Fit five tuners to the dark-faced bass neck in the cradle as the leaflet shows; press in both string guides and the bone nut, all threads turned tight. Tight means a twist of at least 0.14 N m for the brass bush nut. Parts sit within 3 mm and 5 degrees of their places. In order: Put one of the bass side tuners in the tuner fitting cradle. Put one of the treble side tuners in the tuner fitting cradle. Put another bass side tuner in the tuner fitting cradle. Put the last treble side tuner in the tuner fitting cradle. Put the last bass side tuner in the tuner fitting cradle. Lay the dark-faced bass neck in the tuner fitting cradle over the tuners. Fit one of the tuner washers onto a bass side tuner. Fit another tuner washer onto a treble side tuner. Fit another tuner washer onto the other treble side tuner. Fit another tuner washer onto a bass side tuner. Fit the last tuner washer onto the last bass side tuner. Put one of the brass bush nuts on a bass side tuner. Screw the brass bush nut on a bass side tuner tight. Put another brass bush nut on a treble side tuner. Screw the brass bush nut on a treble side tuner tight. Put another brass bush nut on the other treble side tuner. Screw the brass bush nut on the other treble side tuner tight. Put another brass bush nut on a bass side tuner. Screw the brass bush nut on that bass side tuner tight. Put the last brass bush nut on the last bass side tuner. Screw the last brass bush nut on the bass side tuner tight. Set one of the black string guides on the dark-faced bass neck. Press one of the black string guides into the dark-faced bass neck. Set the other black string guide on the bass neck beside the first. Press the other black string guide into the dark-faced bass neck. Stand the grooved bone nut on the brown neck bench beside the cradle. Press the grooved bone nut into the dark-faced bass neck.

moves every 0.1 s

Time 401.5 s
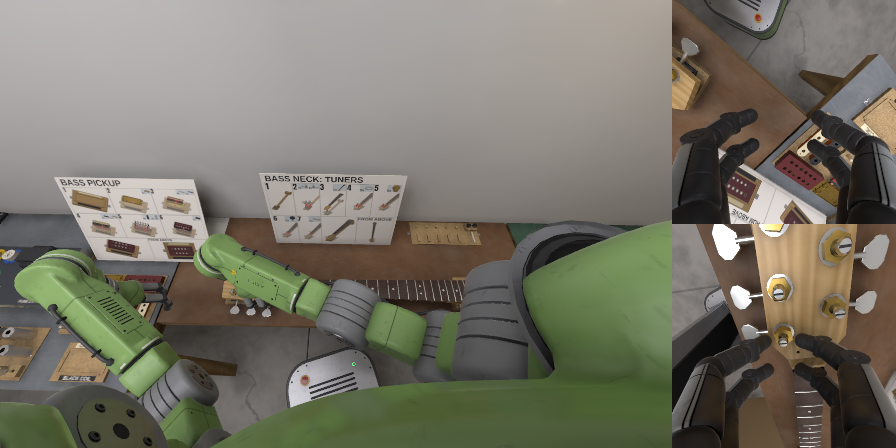C557 R446677305521598498509500600023t518480646i518519646m482519647r482481646e504608274 L374661288500600500422500437055t519536647i518464647m482464647r482535647e432620242 E484557

R501506500500498500500t500504500i500496500m500495500r500504500
R500502500r500504500
Rt500504500i500496500m500496500r500505500
Rt500501499i500499499m500498499r500502499
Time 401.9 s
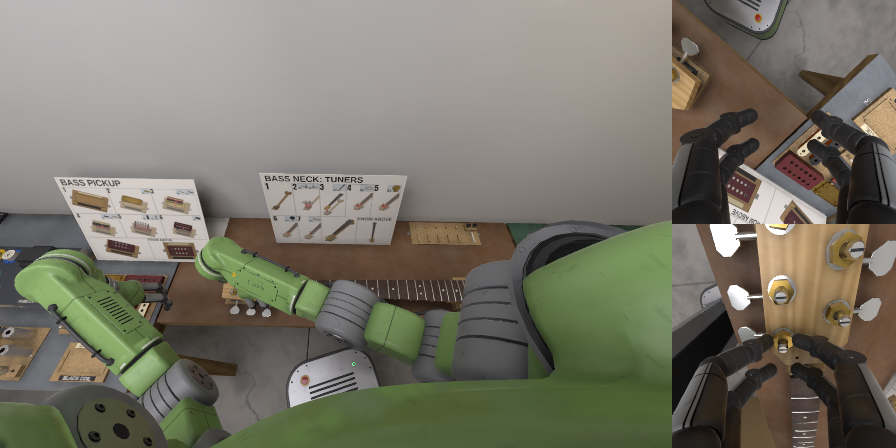C557 R446679305521598498507500600017t518483647i518516646m482515647r482485646e503609274 L374661288500600500422500437055t519536647i518464647m482464647r482535647e432620242 E484557

Rt500505498i500493497m500493497r500507497
Rt500509496i500487494m500487494r500512494
R501500499500504500500t500511496i500485494m500486494r500513495
R500499496500524500500t500511496
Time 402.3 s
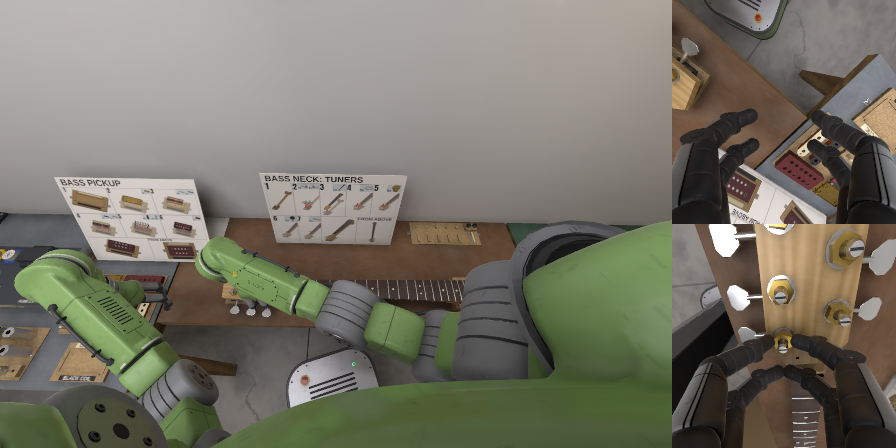C557 R446679305521598498508500600015t518484646i518515645m482506643r482493643e503609274 L374661288500600500422500437055t519536647i518464647m482464647r482535647e432620242 E484557

R500499494500546500500
R498499494500557501500
R497499494500558501500i500485494
R496499495500558500500
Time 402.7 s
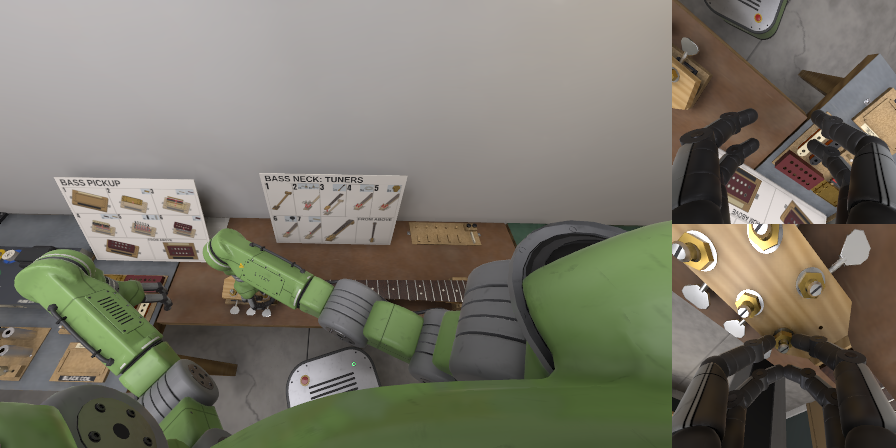C557 R445679302515598486567500574014t518485646i518515645m482506643r482494643e505613276 L374661288500600500422500437055t519536647i518464647m482464647r482535647e432620242 E484557

R495499496500559500500
R494499498500559500500
R494499499500559500500
R494499501500559500500
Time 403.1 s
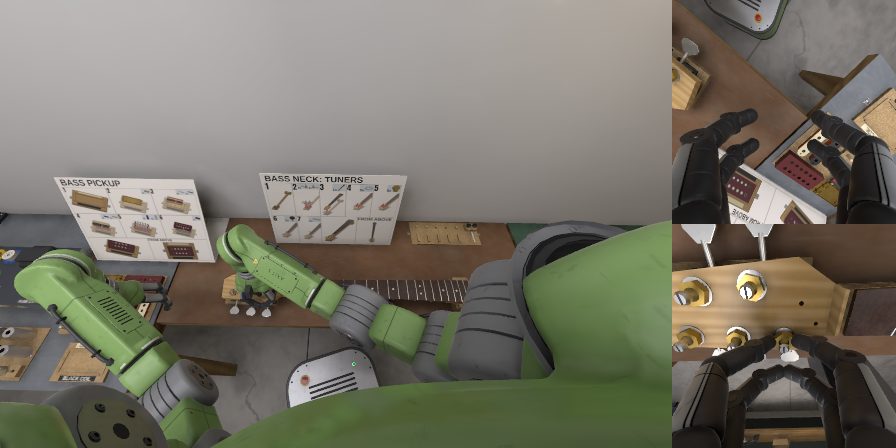C557 R442679301500598479600500497014t518485646i518515646m482506643r482494643e510621275 L374661288500600500422500437055t519536647i518464647m482464647r482535647e432620242 E484557

R495499502500559500500
R495499503500559500500
R496499504501559500500
R498499505501559500500
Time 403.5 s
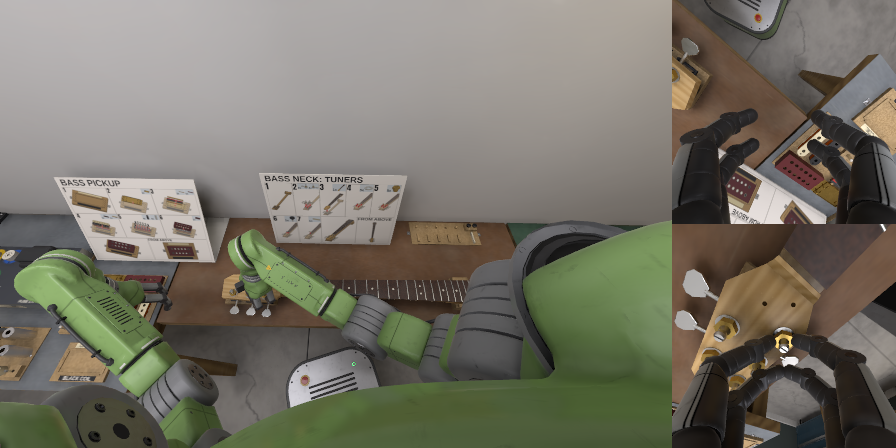C557 R439679303483598489554500416014t518485646i518515646m482506643r482494643e516627272 L374661288500600500422500437055t519536647i518464647m482464647r482535647e432620242 E484557

R499499506500559500500
R500499506500559500500
R501499507500558500500
R503499506500559501500
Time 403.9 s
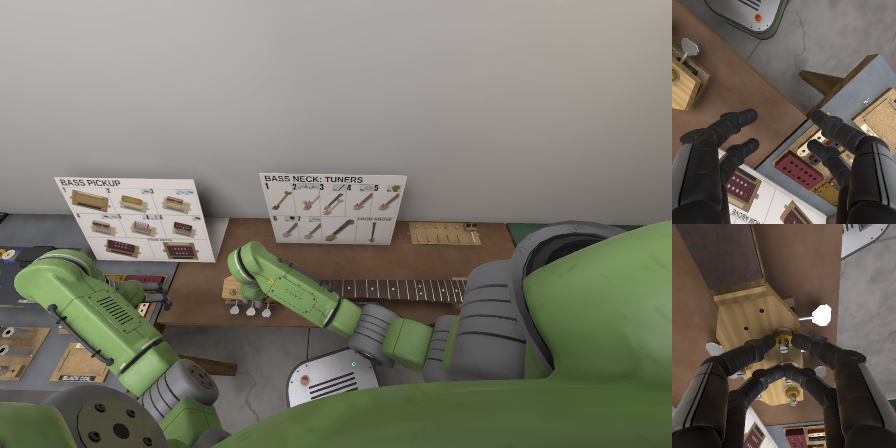C557 R438679306480598504481500402014t518485646i518515646m482506643r482494643e519630269 L374661288500600500422500437055t519536647i518464647m482464647r482535647e432620242 E484557

R504499506500559500500
R506499505500559500500
R507499504500559500500
R507499502501559500500
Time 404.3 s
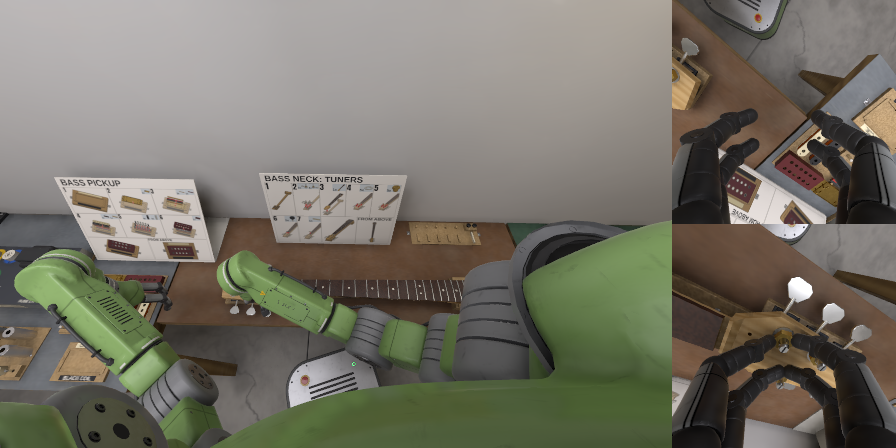C557 R441679309491598519408500460014t518485646i518515646m482506643r482494643e516631268 L374661289500600500422500437055t519536647i518464647m482464647r482535647e432620242 E484557

R507499501500559499500
R508499499500559500500
R507498498500555500500t500508497i500489496m500495498r500505498
R505495499500535500500t500503499i500496499m500498499r500502499
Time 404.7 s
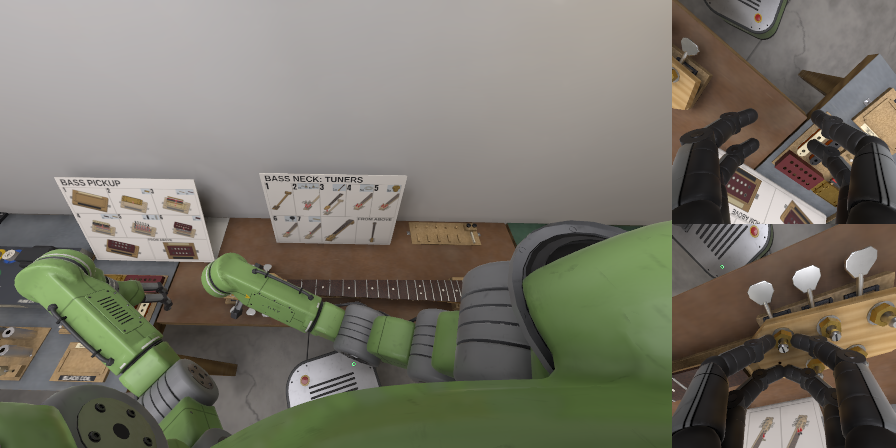C557 R444679309509598519409500542014t518484646i518515646m482506643r482493643e510629269 L374661289500600500422500437055t519536647i518464647m482464647r482535647e432620242 E484557

R502491500500510500500t500499500i500501500m500501500r500499500
R499488501500479500500i500501500m500501500
R497490500499455500500t500498500i500504500m500502500r500498500
R496494499500444500500i500504501m500508502r500492502
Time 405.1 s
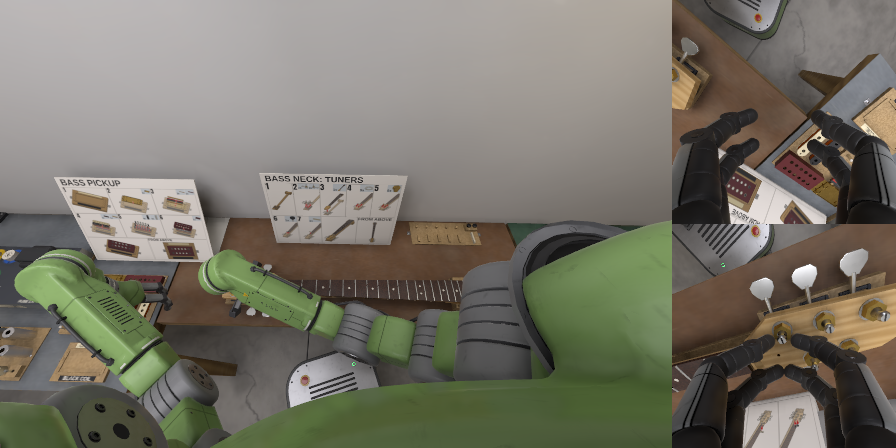C557 R443675309506598520405500531015t518484646i518515646m482507643r482492643e511629269 L374661288500600500422500437055t519536647i518464647m482464647r482535647e432620242 E484557

R495498499500442500500t500498501m500510503r500491503
R494500498500442500500i500502501m500510503r500491503
R494500497500442500500t500499500i500502500
R496500495500442500500r500497501
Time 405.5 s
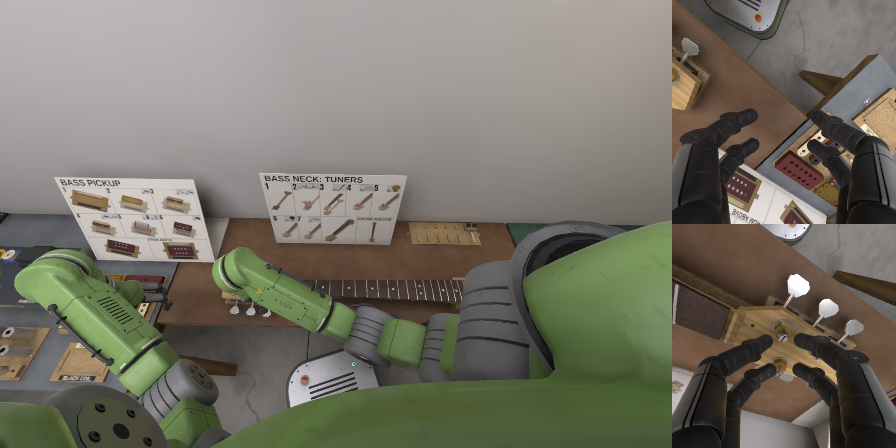C557 R439675309488598516420500440021t518481647i518519646m482518646r482483646e516630268 L374661288500600500422500437055t519536647i518464647m482464647r482535647e432620242 E484557

R497500494500442500500t500499500i500501500m500502500r500498500
R498499493500442501500
R500499492500442500500m500501500r500499500
R502499493500442500500
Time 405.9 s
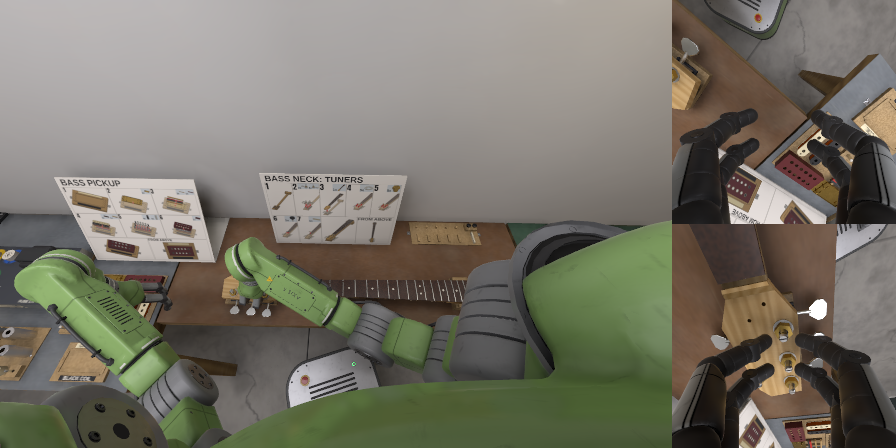C557 R438675305480598502492500400023t518480647i518520646m482519646r482481646e518629269 L374661288500600500422500437055t519536647i518464647m482464647r482535647e432620242 E484557

R503500493500442500500
R504499493500442501500
R504499493500442500500
R506499495500442500500
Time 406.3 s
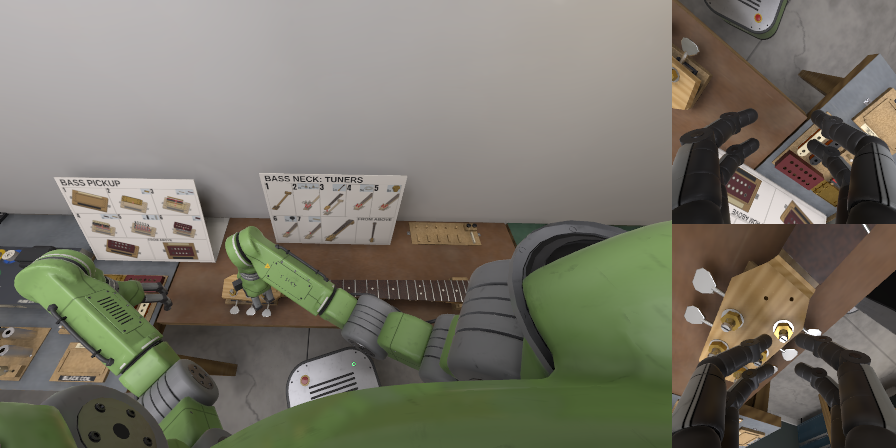C557 R439675302484598487562500421023t518480647i518520646m482519646r482481646e515625273 L374661288500600500422500437055t519536647i518464647m482464647r482535647e432620242 E484557

R507499496500441500500
R508499498500441500500
R508499499500441500500
R508499500500442500500
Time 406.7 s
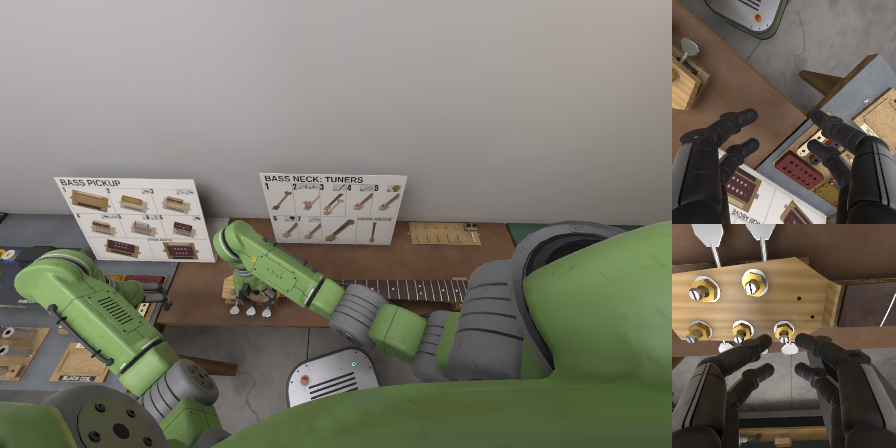C557 R442675301502598479600500506023t518480647i518520646m482519646r482481646e509618276 L374661288500600500422500437055t519536647i518464647m482464647r482535647e432620242 E484557

R507499501500442500500
R507499502500442500500
R507500504500441501500
R505502505500442501500
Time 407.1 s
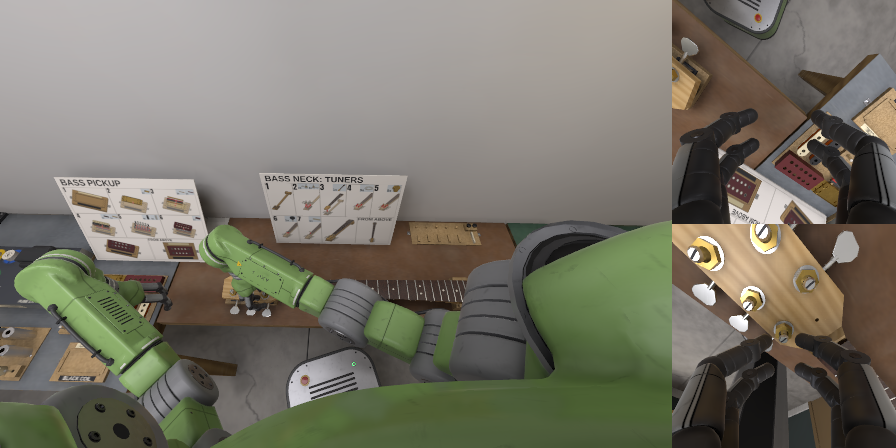C557 R445675303516598488560500580023t518480647i518520646m482519646r482481646e504611276 L374661288500600500422500437055t519536647i518464647m482464647r482535647e432620242 E484557

R504505505500446500500
R503508503500465500500
R502509501500487500500t500503500i500498500m500498500r500502500
R501507500t500505500i500495500m500496500r500505500
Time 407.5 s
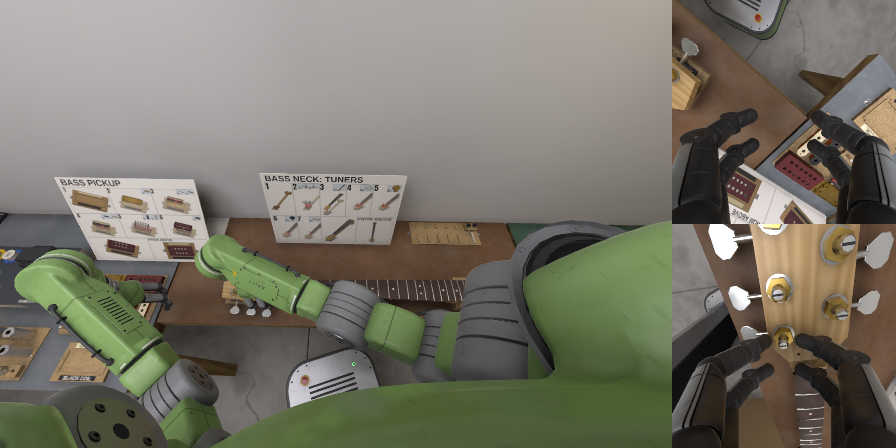C557 R446678305521598497513500599022t518481647i518519646m482519646r482481646e504610275 L374661288500600500422500437055t519536647i518464647m482464647r482535647e432620242 E484557

Rt500506500m500496500
Rt500500499i500495500m500496500r500505500
Rt500504498i500497499m500498499r500503499
Rt501508497i500491497m500492497r500508497
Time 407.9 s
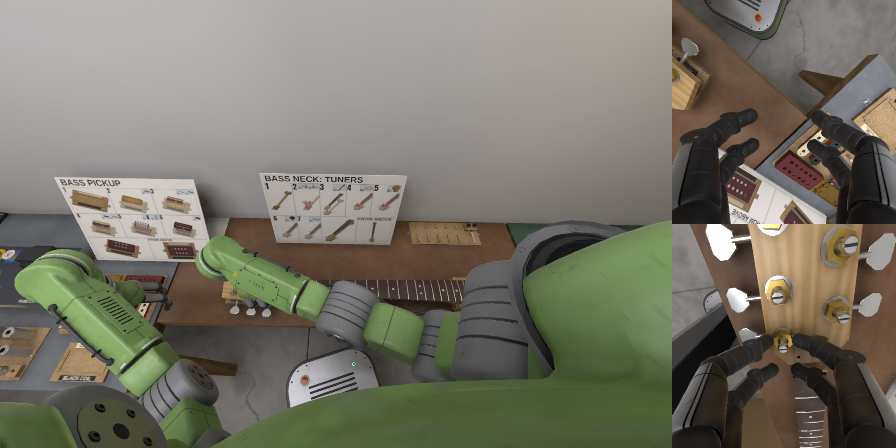C557 R446679305521598497513500599018t518482647i518516647m482515646r482486646e503610275 L374661288500600500422500437055t519536647i518464647m482464647r482535647e432620242 E484557

Rt501513495i500486494m500487494r500513494
R501500499500504500500t500516494i500481492m500484493r500516493
R500500497500523500500t500522490i500472485m500479489r500520488
R499500495500544500500t500522489i500470483m500480488r500520488
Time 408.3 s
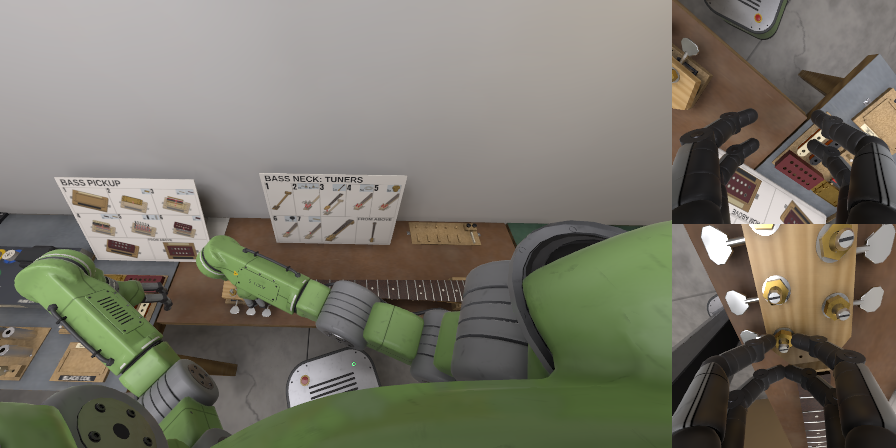C557 R446679304520598496519500598014t518485646i518515646m482506642r482495643e503611275 L374661288500600500422500437055t519536647i518464647m482464647r482535647e432620242 E484557

R498500495500555500500t500520491i500472486m500483491r500517491
R497499495500556500500
R496499496500556500500i500472486m500483491r500517491
R495500497501557500500
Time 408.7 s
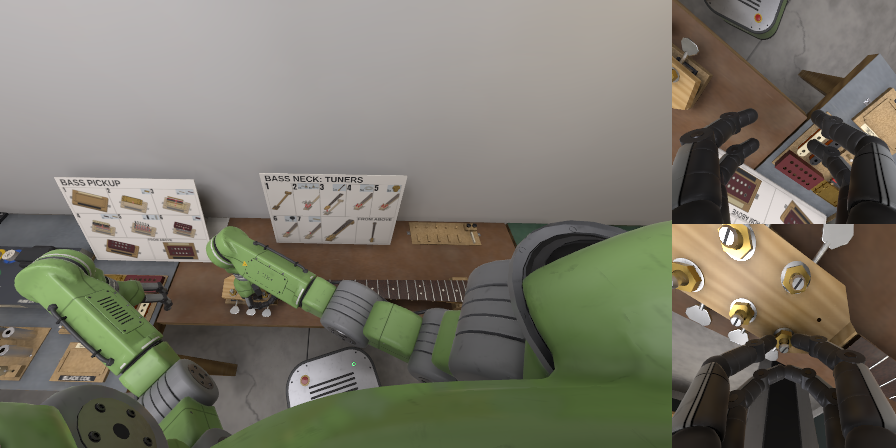C557 R444679302512598483582500557013t518486646i518515646m482506642r482495642e506616276 L374661288500600500422500437055t519536647i518464647m482464647r482535647e432620242 E484557

R495499498501557500500i500473487m500484492r500516492
R495499499500557500500t501518492i500474487m500485492r500515492
R495499501500557500500i500474488m500485493
R495499502500556500500t500517493i500475488m500486493r500514493
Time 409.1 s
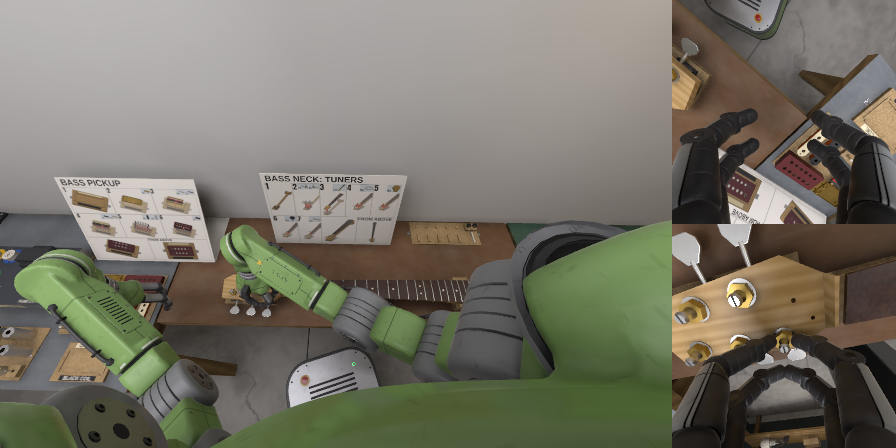C557 R441679301495598480597500477013t518486646i518515646m482506642r482495643e512623275 L374661288500600500422500437055t519536647i518464647m482464647r482535647e432620242 E484557

R496500503500556500500m500487494r500513493
R497500504500557500500t500516494i500476489
R498500505500557500500t500515493i500477489m500488494r500512494
R499500505500557500500t501514494i500478490m500489495r500510495
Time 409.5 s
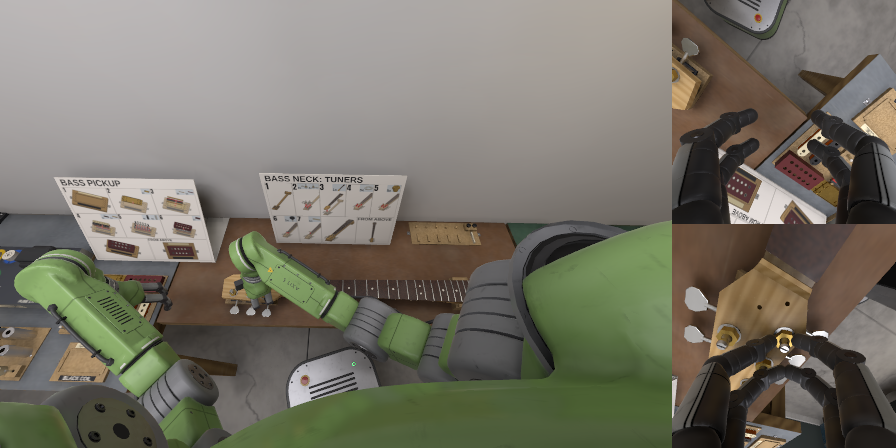C557 R438679304481598492539500408014t518486647i518516646m482506643r482495643e517628271 L374661288500600500422500437055t519536647i518464647m482464647r482535647e432620242 E484557

R500500506500557500500t501513494i500480491m500491496r500509496
R501500506500557500500t501513495i500481492m500492496r500508496
R502500506500557500500t500512495
R504500505500557501500i500481492r500508496
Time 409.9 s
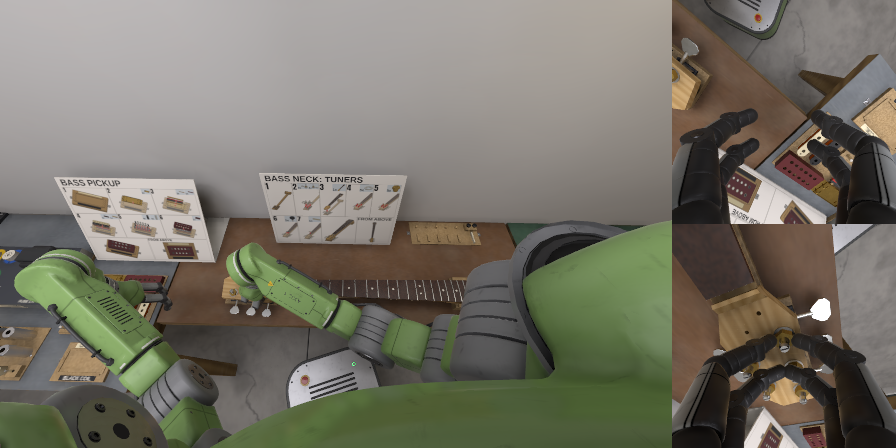C557 R438679307481598507468500405014t518486647i518516646m482506643r482495643e518631268 L374661288500600500422500437055t519536647i518464647m482464647r482535647e432620242 E484557

R505500504500556501500m500493497r500507497
R506500504500556500500i500482493
R506500503500557500500
R507500502500557500500
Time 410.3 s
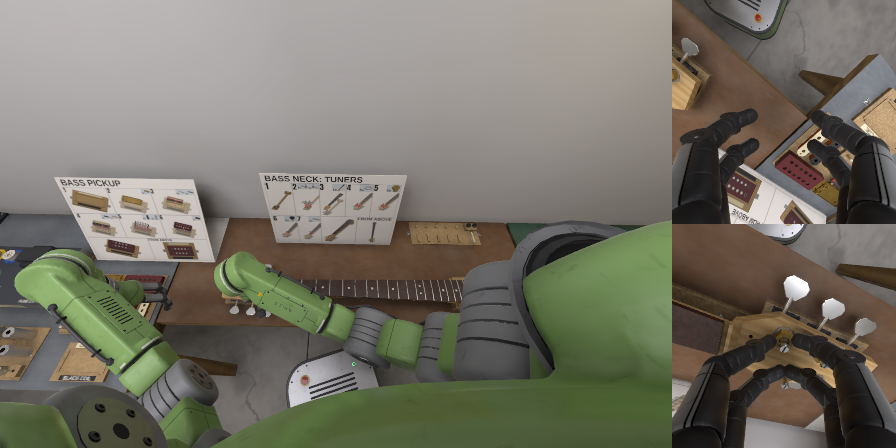C557 R441679309494598520405500469014t518485647i518516646m482506643r482494643e515631268 L374661289500600500422500437055t519536647i518464647m482464647r482535647e431620242 E484557

R507500500500557500500
R507499499500553500500t500509497i500486495m500495498r500505498
R505495499500534500500t500503499i500495498m500498499r500502499
R502491500500509501500t500499500i500501500m500501500r500499500
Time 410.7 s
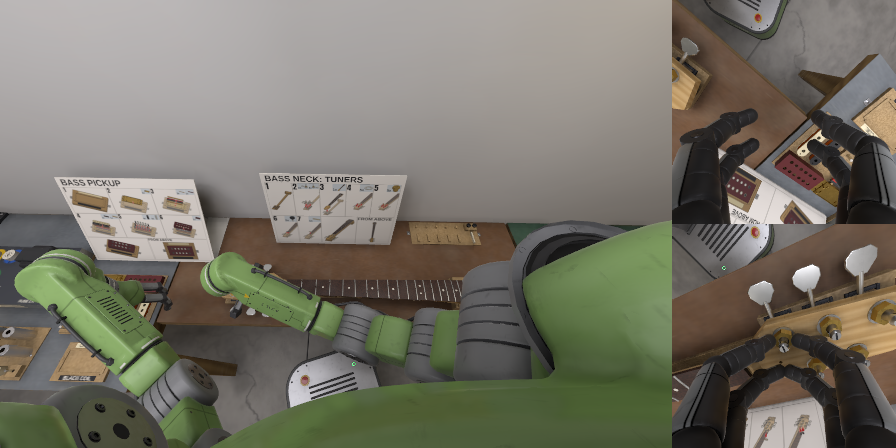C557 R444678309508598519407501537015t518484647i518516647m482507643r482494643e510629269 L374661289500600500422500437055t519536647i518464647m482464647r482535647e432620242 E484557

R498488501500479501500i500501500m500501500r500499500
R496491500500454500500t500497500i500505501m500503500r500497500
R495494498500443500500t500496500i500505501m500508502r500491502
R495498498500441500500m500509502r500490502
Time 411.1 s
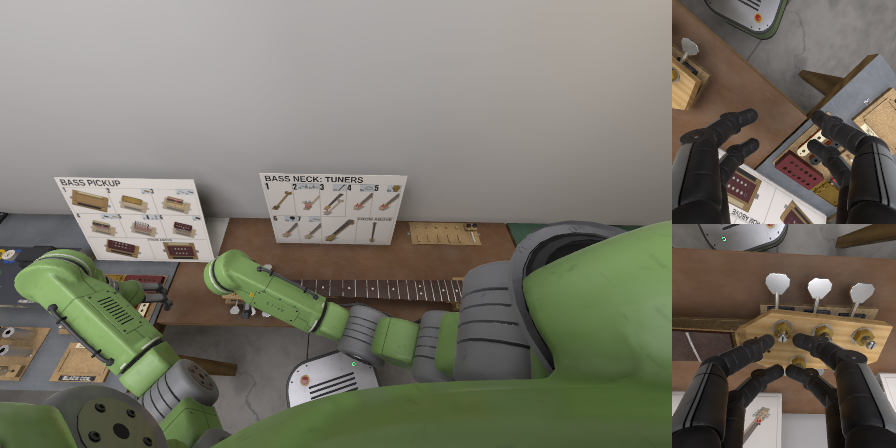C557 R441675309497598520401500485019t518482647i518518647m482510644r482490644e514630268 L374661288500600500422500437055t519536647i518464647m482464647r482535647e432620242 E484557

R495500497500441500500i500502500m500509502r500491502
R495499496500441500500m500506502r500494502
R497499494500442500500
R498500493500441500500
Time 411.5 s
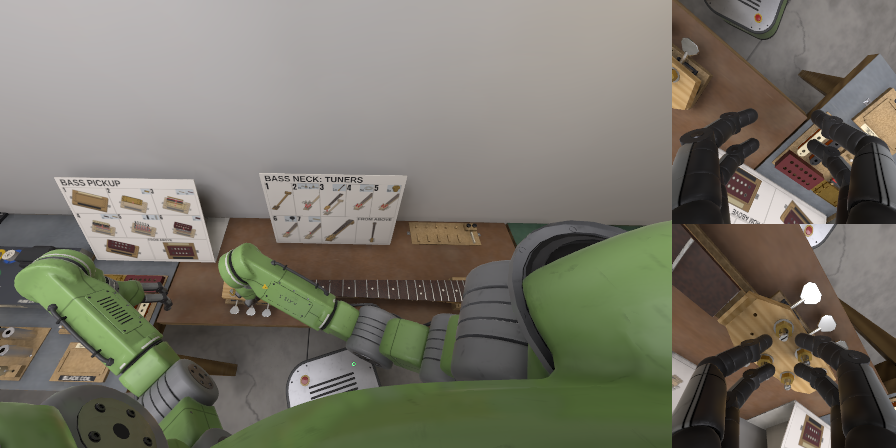C557 R439675307483598511447500415023t518481647i518520647m482519646r482481647e518630268 L374661288500600500422500437055t519536647i518464647m482464647r482535647e432620242 E484557

R499500492500441501500r500499500e502493505
R500499492500441501500
R503499492500441500500
R504500493500441500500
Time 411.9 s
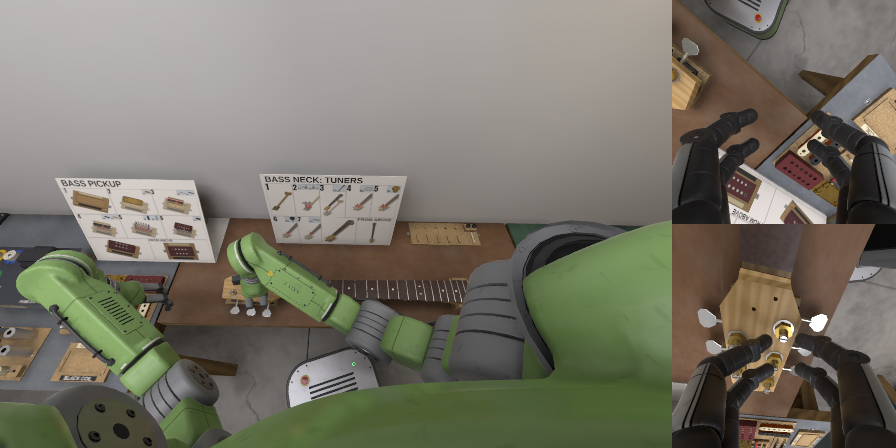C557 R438675304481598494531500405023t518481647i518520647m482519647r482480647e517628271 L374662288500600500422500437055t519536647i518464647m482464647r482535647e432620242 E484557

R505499494500441500500
R506499495500441500500
R507499496500441500500
R508499497500441500500
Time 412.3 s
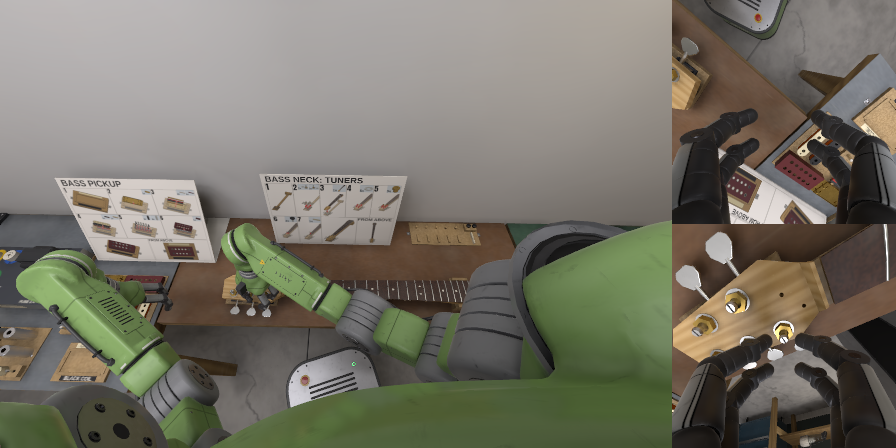C557 R441675301492598481592500462023t518481647i518520647m482519647r482480647e512622274 L374662288500600500422500437055t519536647i518464647m482464647r482535647e432620242 E484557

R508499498500441500500
R508500500500441500500
R507502502500440500500
R507505502500444500500
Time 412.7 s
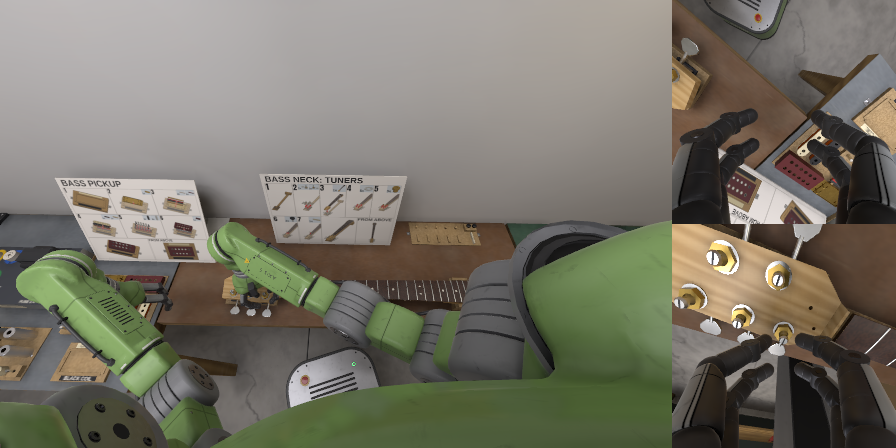C557 R444676302510598482589500546023t518481647i518520647m482519647r482480647e506615276 L374662288500600500422500437055t519536647i518464647m482464647r482535647e432620242 E484557

R505508501500465500500
R503510500500487500500
R502508499
R501505499t500503500i500497500m500497500r500503500
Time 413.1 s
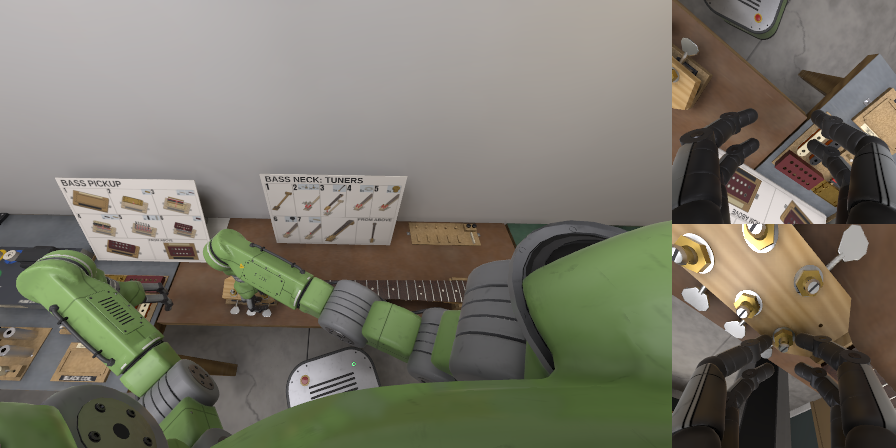C557 R445679302515598485570500571022t518481647i518520646m482519647r482480647e504614276 L374662288500600500422500437055t519536647i518464647m482464647r482535647e432620242 E484557

Rt501505500i500495500m500495500r500505500
R502504500m500495500
Rt500505500i500501500m500495500r500505500
Rt500501500i500501500m500495500r500505500
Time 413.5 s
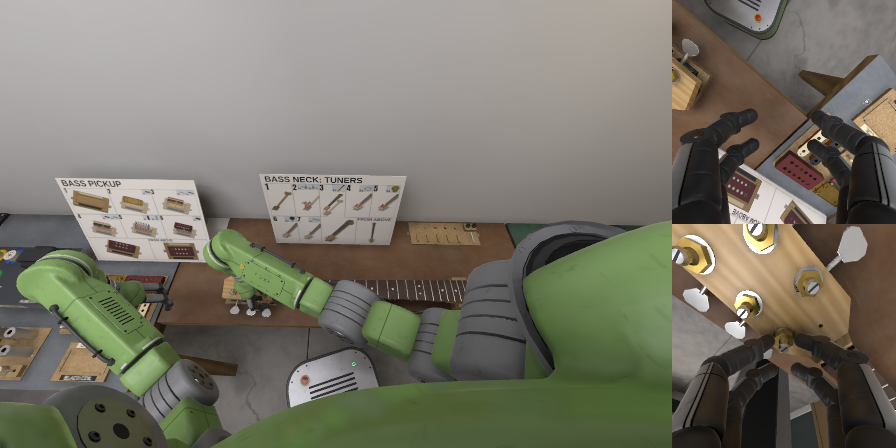C557 R444679303515598486570500571019t518483647i518519647m482515647r482485647e504614277 L374662289500600500422500437055t519536647i518464647m482464647r482535647e431620242 E484557

Rm500495500r500505500
Rm500495500r500505500
Rm500495500r500505500
Rm500495500r500505500
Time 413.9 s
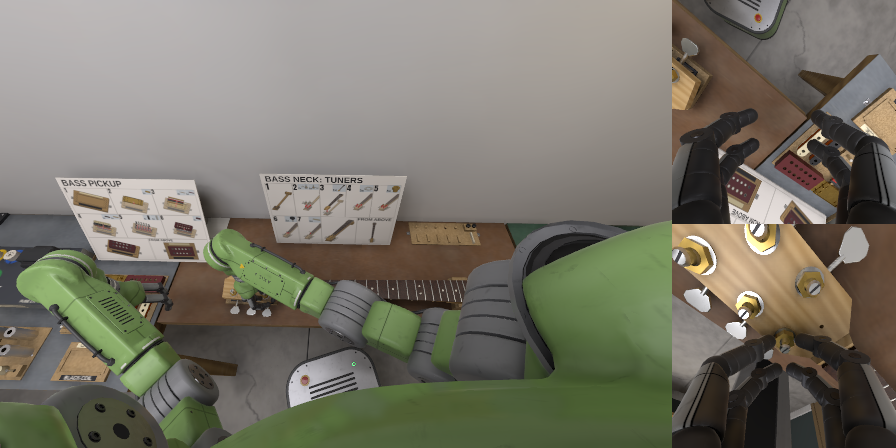C557 R445679303514598486570500571019t518484647i518519646m482509647r482491647e504615277 L374662289500600500422500437055t519536647i518464647m482464647r482535647e432620242 E484557

Rm500497500r500503500
Rt500510496i500486495m500486493r500513493
Rt501520491i500472488m500474484r500526484
Rt501527485i500464480m500466475r500534475
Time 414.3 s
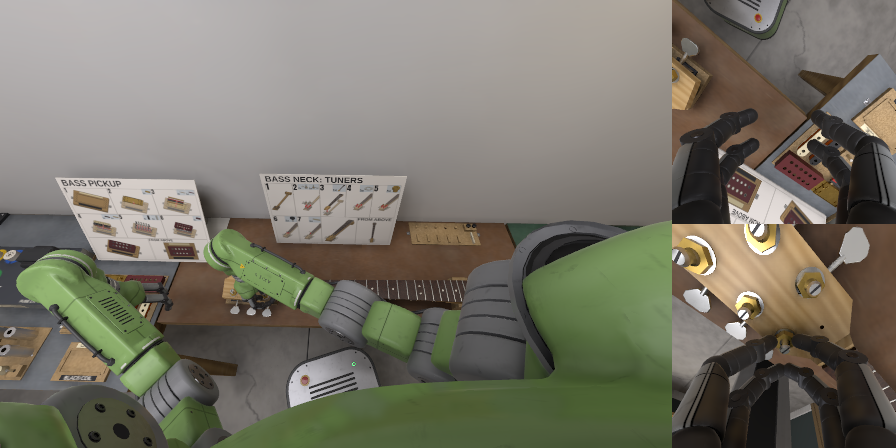C557 R445680303514598486570500571013t518486646i518516645m482505646r482495645e504615277 L374662289500600500422500437055t519536647i518464647m482464647r482535647e432620242 E484557

Rt501525487i500466481r500533477
Rt500525487
hold
hold
R501503499500515499500
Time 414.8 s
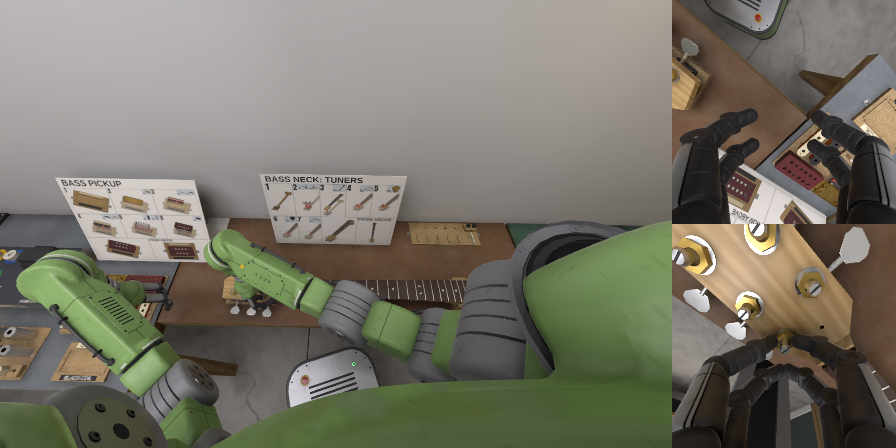C557 R445680303514598486570500571012t518487645i518515645m482504645r482495645e504615277 L374662289500600500422500437055t519536647i518464647m482464647r482535647e432620242 E484557

R500504497500530500500
R500504497500536500500
R499504498499537499500
R499504498499537499500
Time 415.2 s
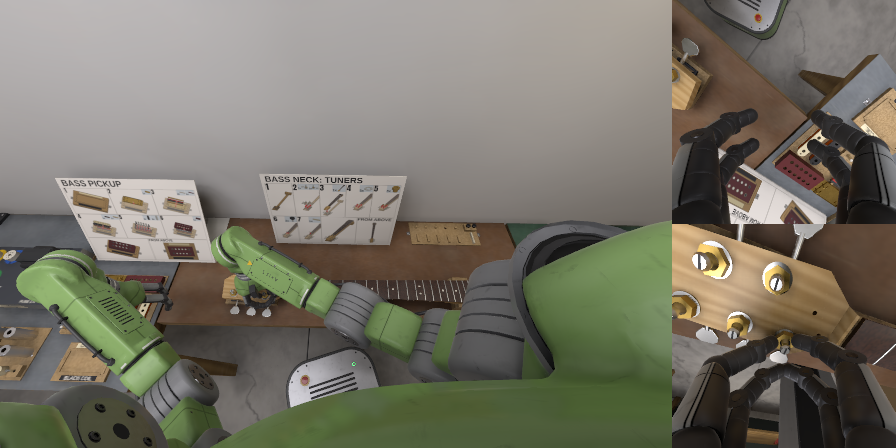C557 R443680302506598481594500533012t517487645i518516645m482504645r482495645e507618276 L374662289500600500422500437055t519536647i518464647m482464647r482535647e432620242 E484557

R499504498500537499500
R499504499500537500500
R499504499499535500500
R500504499499523500500
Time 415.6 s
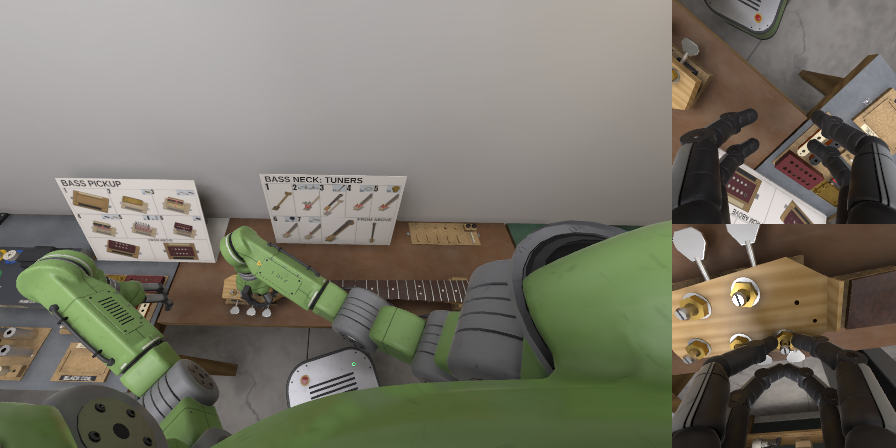C557 R441680302495598481598501478013t517487645i518516645m482504645r482495645e510622275 L374662289500600500422500437055t519536647i518464647m482464647r482535647e431620242 E484557

hold
R502504498499503499500
hold
hold
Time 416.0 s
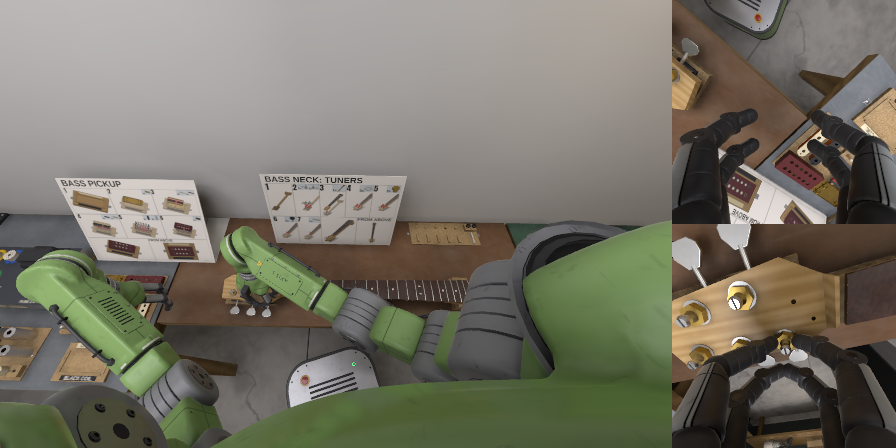C557 R441680302495598481597500474013t517487645i518516645m482504645r482495645e511623275 L374662288500600500422500437055t519536647i518464647m482464647r482535647e431620242 E484557

R501504499499513500500
R500504499499524500500
R501504499499519500500
hold
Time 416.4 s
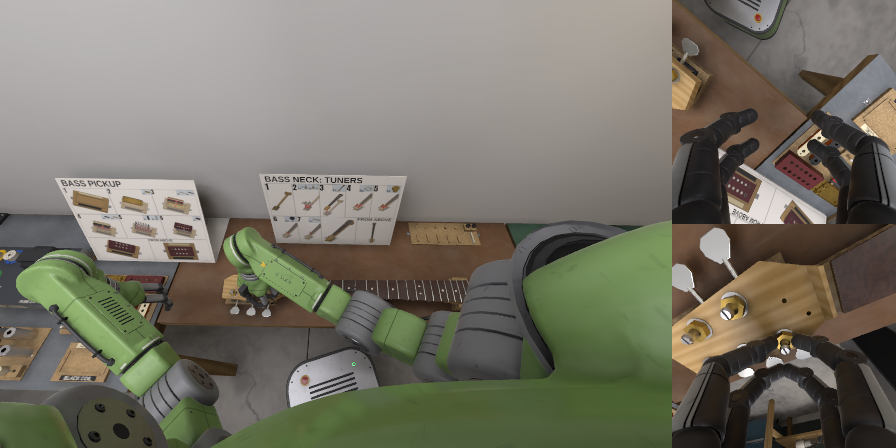C557 R440680302491598482589500454012t517487645i518516645m482504645r482495645e512625274 L374662288500600500422500437055t519536647i518464647m482464647r482535647e431620242 E484557

R502504498
hold
R501499499500500500500t502524487i499466481 L501497499
Ri499466481
Ri498466481
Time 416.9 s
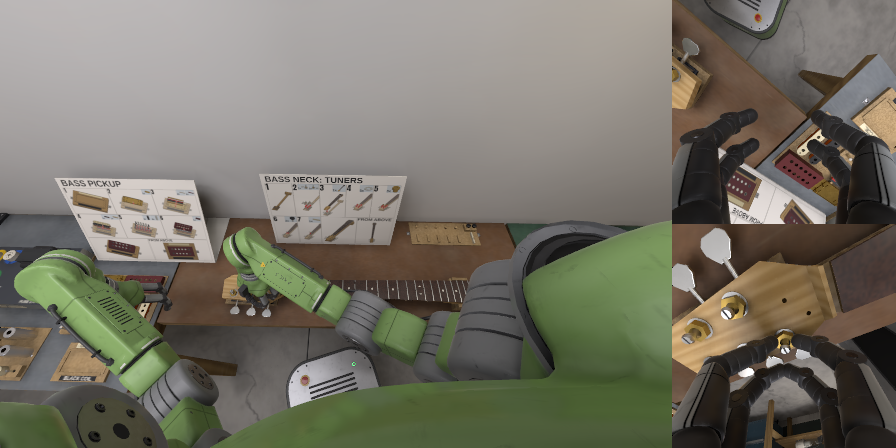C557 R440680302491598483589500455012t518487645i518516645m482504645r482495645e512624274 L374661288500600500422500437055t519536647i518464647m482464647r482535647e432620242 E484557

R501500500i498466481
R501499499500500500500i498466481 L501497500
Ri498466481
Rm500468477
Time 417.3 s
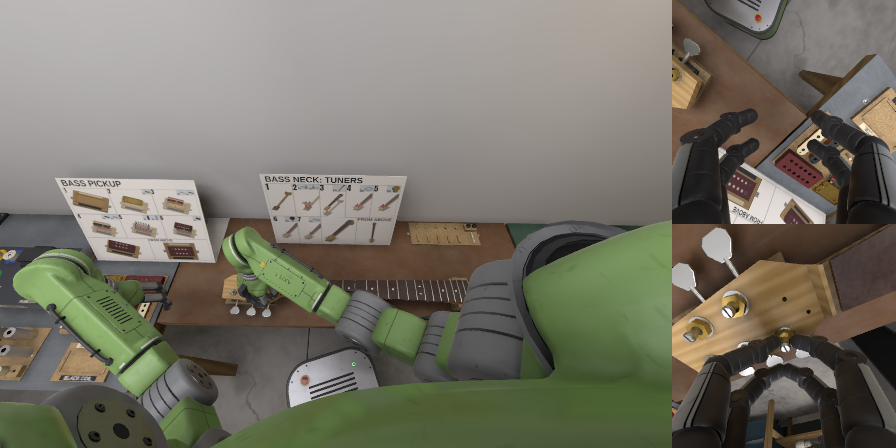C557 R440679302491598483589500455004t518493643i518513644m482504645r482495645e512624274 L374661289500600500422500437055t519536647i518464647m482464647r482535647e431620242 E484557

R501503500t500517491i500469483m500469478r500531478
Rt500518490i500469482m500469477 L501499500
Rm500471477r500529478
Rt500511495i500476489m500481486r500519486
Rt500498500i500492497m500502497r500498497
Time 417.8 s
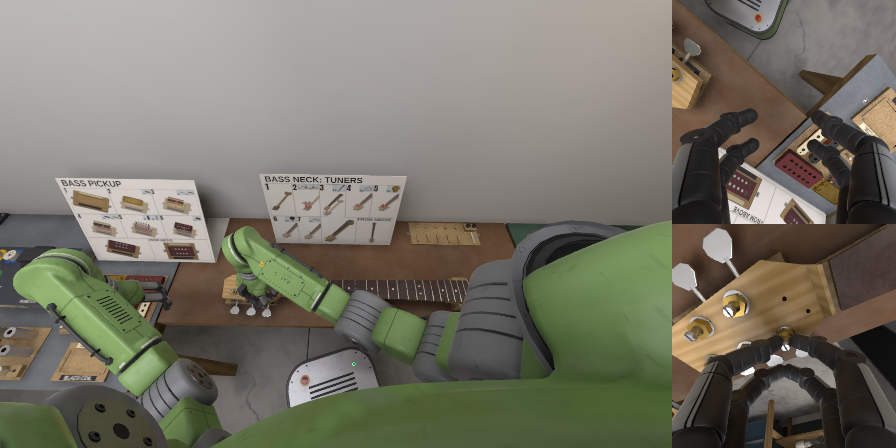C557 R440679302491598483589500455005t518493643i518514645m482505644r482495644e512624275 L374660289500600500422500437055t519536647i518464647m482464647r482535647e431619242 E484557

Rt500489503i500504501m500518502r500482502
Rt500487504i500506502m500520504r500481504
Rt500487504i500507502m500515503
R501499499t500494502i500505502m500504501r500496501
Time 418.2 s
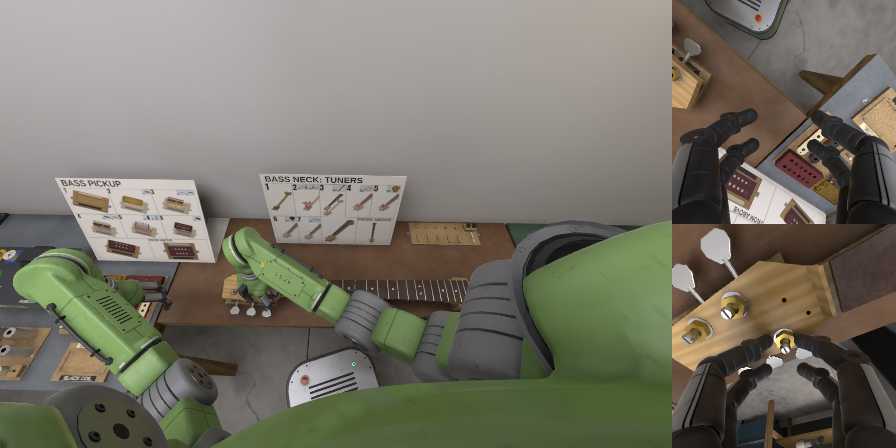C557 R440679302491598483589500455023t518480646i518519646m482523646r482477647e512624274 L374660289500600500422500437055t519536647i518464647m482464647r482535647e431619242 E484557

R502487499499502501500t500501500i500500501m500500499r500500499
R503475499t500510497i500487496m500488496r500512496
R506465501499503500500t500519493i500475490m500477491r500523491
R511462505500504500500t500499500i500501500m500500501r500500501
